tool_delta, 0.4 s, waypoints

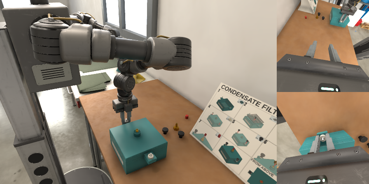R -63 544 697, 0 100 0, 89 0 45, 20. L -63 419 1127, 33 53 -78, -92 -1 -40, 40. Base. Camera 1454, 0 48 88, 100 0 0

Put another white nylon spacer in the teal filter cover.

R500500500500500500513 L500500500 B500500500
